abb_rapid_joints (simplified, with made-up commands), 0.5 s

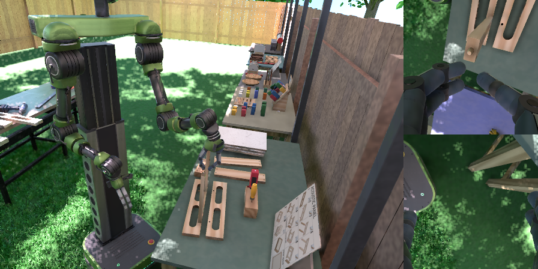R joints -11 -23 107 18 -101 23, 313 -135 910, 33 10 -94, 92 -27 29, 126, tips 0 -75 146, 12 74 147, -12 74 147. L joints -9 25 95 -16 -96 -132, 621 132 1155, -8 -25 -97, 74 64 -22, 13, tips 0 16 145, 12 -14 146, -12 -14 146. Torso joints 832. Base. Camera 1295 -676 1867, -59 66 -46, 73 69 6
T_ROB_R: MoveAbsJ [-11.4,-22.8,106.9,18.5,-100.5,23.5], v10, fine, tool0;
T_ROB_R: g_MoveTo 126.1;
T_ROB_R: Set_thumb [0.0,-74.9,145.6];
T_ROB_R: Set_index [11.5,73.6,146.7];
T_ROB_R: Set_middle [-11.5,73.6,146.7];
T_ROB_L: MoveAbsJ [-8.8,25.1,94.5,-16.4,-96.1,-131.8], v10, fine, tool0;
T_ROB_L: g_MoveTo 13.1;
T_ROB_L: Set_thumb [0.0,15.8,145.3];
T_ROB_L: Set_index [11.5,-14.4,146.3];
T_ROB_L: Set_middle [-11.5,-14.4,146.2];
Set_torso [832.4];
Set_base [0.0,0.0,0.0];

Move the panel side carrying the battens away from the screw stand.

T_ROB_L: MoveAbsJ [-8.2,20.6,100.4,-14.6,-91.1,-130.7], v50, fine, tool0;
T_ROB_L: g_MoveTo 35.8;
T_ROB_L: Set_thumb [0.0,26.8,145.3];
T_ROB_L: Set_index [11.5,-26.4,146.3];
T_ROB_L: Set_middle [-11.5,-26.4,146.2];
Set_base [0.1,0.0,0.0];
